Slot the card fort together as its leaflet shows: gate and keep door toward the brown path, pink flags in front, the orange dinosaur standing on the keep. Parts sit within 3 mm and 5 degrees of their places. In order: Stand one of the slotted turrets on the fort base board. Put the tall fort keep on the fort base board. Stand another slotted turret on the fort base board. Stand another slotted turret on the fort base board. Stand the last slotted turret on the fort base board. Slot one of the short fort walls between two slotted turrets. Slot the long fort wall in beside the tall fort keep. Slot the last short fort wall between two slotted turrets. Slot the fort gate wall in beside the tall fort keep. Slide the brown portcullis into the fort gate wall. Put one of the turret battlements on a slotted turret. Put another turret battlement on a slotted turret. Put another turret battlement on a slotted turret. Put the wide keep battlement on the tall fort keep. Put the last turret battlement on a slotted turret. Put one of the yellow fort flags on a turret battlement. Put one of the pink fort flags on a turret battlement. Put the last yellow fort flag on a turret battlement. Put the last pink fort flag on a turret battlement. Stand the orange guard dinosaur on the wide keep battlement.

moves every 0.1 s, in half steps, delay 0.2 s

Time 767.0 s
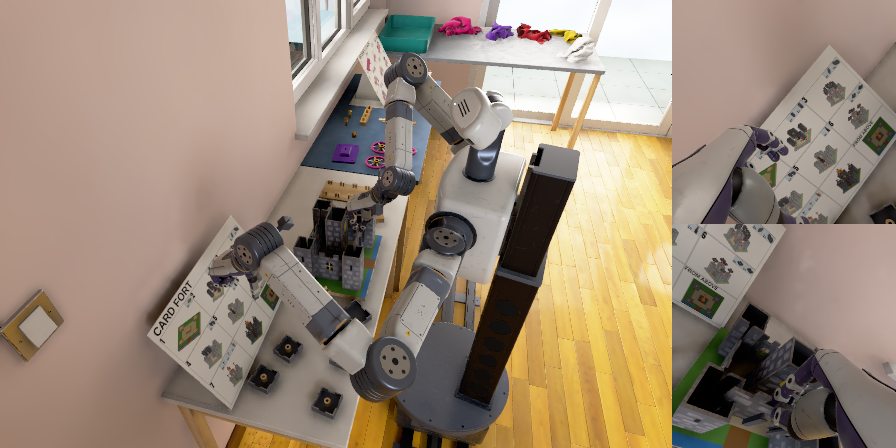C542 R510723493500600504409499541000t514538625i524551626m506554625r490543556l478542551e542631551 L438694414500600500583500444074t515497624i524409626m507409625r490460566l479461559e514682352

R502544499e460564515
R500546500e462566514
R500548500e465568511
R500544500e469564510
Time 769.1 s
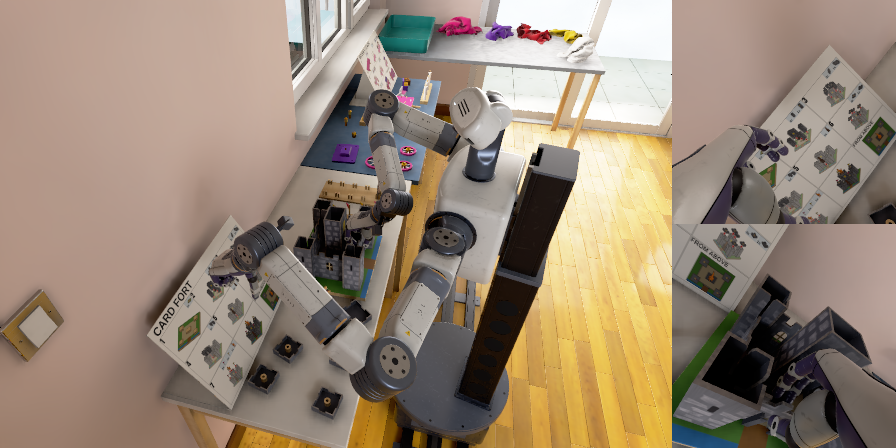C542 R510739493500600504409499541019t515529625i524565626m506562625r490540561l478540554e529658557 L438694414500600500583500444074t515497624i524409626m507409625r490460566l479461559e514682352

Ri500499499r500500502l500500502e496518508
Rr500500502
Rr500500502
Rr500500502l501499501
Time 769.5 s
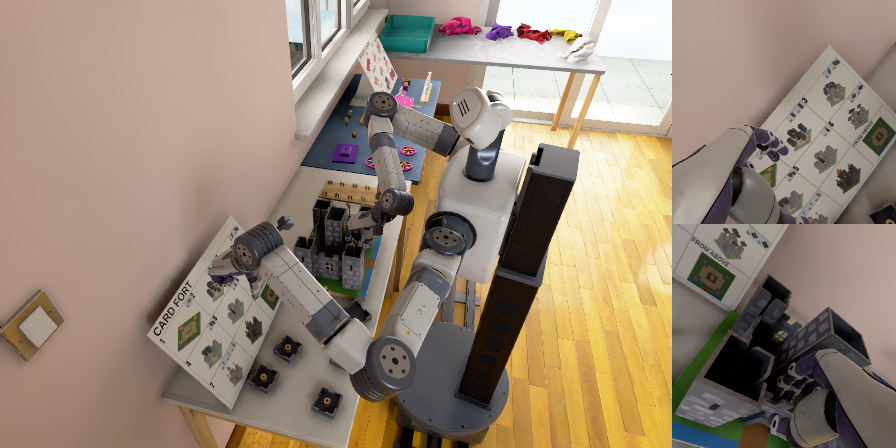C542 R511739493500600503409499541016t515531624i524562625m507562625r490540563l478540559e528661558 L438694414500600500583500444074t515497624i524409626m507409625r490460566l479461559e514682352

Rr500500502
R500496500
R500478500
R500454500
R500426500
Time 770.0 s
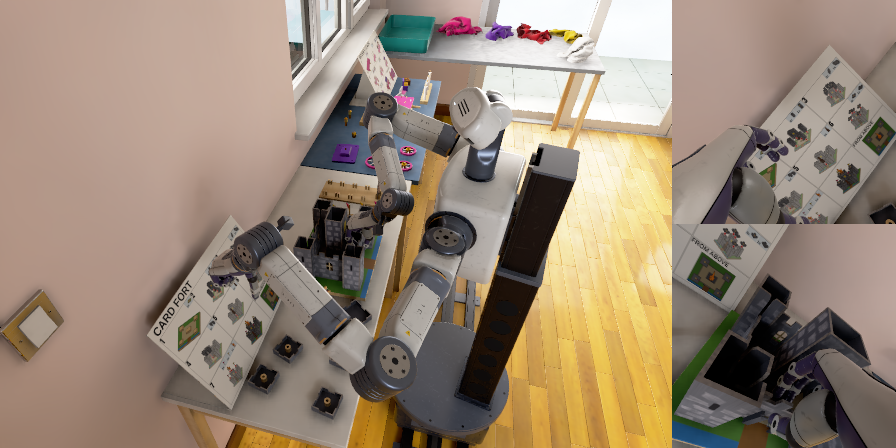C542 R511738493500600504409499541016t515531624i524562625m507562625r490540566l479539560e529660558 L438694414500600500583500444074t515497624i524409626m507409625r490460566l479461559e514682352

R501410502
R504404507
R504406520t500499500i500501500m500501500e540450534
R511432553499498498500e554464567
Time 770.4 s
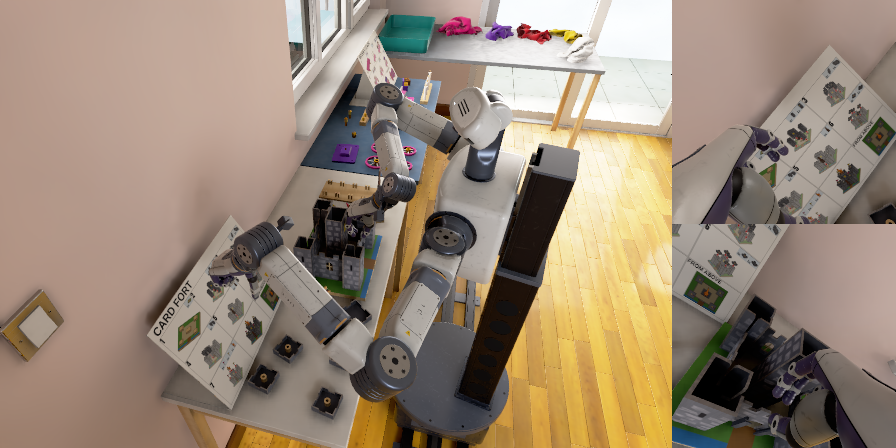C542 R511722493500600504409498541016t515531624i524562625m507562625r490540566l479539560e533652562 L438694414500600500583500444074t515497624i524409626m507409625r490460566l479461559e514682352

R517462588499496498500
R522494612499494498500
R523508622
R513518623498496501500
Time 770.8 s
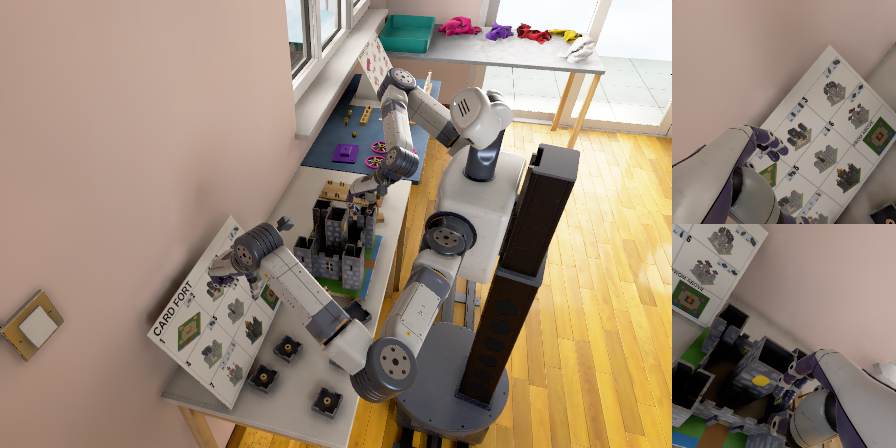C542 R514712508500600503408499539018t515530624i524563625m507563625r490540566l479539560e546649578 L438694414500600500583500444074t515497624i524409626m507409625r490460566l479461559e514682352

R502518622498496501500
R497518623500494500500e626546592
R500518623500494500500
R510516623500496500500
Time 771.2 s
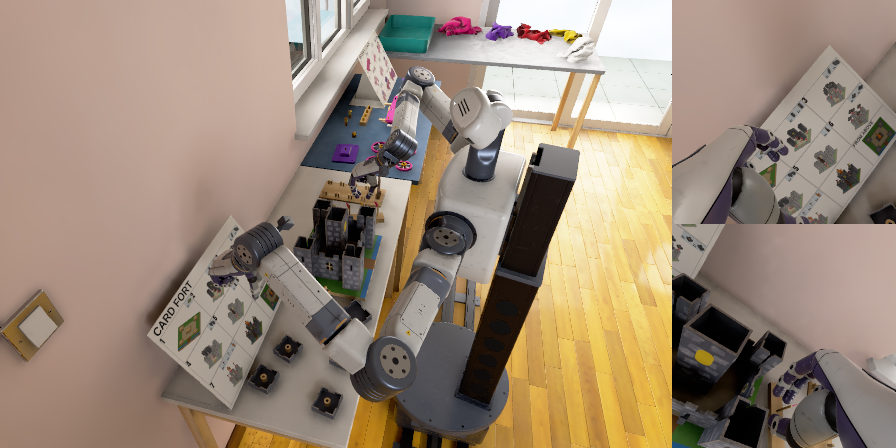C542 R515716532500600502407499536018t515530624i524563625m507563625r490540566l479539560e568658600 L438694414500600500583500444074t515497624i524409626m507409625r490460566l479461559e514682352

R520516622500496500500
R533516619500496500500
R543518616498496501500
R555518611498496501500
